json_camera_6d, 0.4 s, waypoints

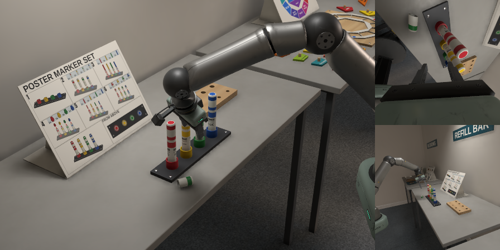R 15 9 1519, 17 51 85, -67 -57 48, 52. Base. Camera 1712, -1 -86 -51
{"arm": {"position": [0.015, 0.009, 1.519], "rotation": [-0.723, 0.646, -0.244, -0.670, -0.570, 0.475], "gripper": 0.052}, "base": [0.000, 0.000, 0.000]}

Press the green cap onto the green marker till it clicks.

{"arm": {"position": [0.001, 0.081, 1.508], "rotation": [-0.893, 0.330, -0.306, -0.443, -0.526, 0.726], "gripper": 0.052}, "base": [0.000, 0.000, 0.000]}
